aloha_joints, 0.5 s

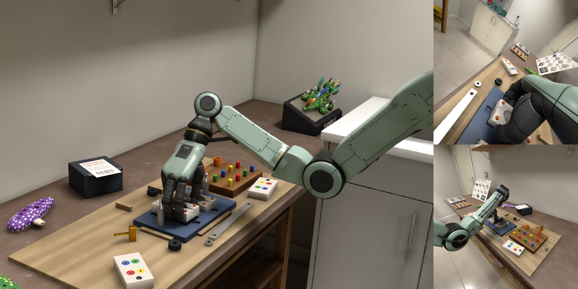R joints -26 33 83 39 -107 -68, 540 365 860, 0 0 -100, -32 95 0, 52, tips 20 19 149, 30 90 150, 8 90 150, -13 51 67. Torso joints 576. Base. Camera -459 1140 1477, 71 -62 -33, -64 -76 5
[-0.456, 0.580, 1.455, 0.676, -1.862, -1.182, 0.45, 0.020, 0.019, 0.149, 0.030, 0.090, 0.150, 0.008, 0.090, 0.150, -0.013, 0.051, 0.067, 0.576, 0.000, 0.000, 0.000]

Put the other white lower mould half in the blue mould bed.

[-0.459, 0.567, 1.448, 0.662, -1.841, -1.219, 0.32, 0.022, 0.048, 0.143, 0.030, 0.076, 0.147, 0.008, 0.076, 0.146, -0.013, 0.051, 0.067, 0.576, 0.000, 0.000, 0.000]
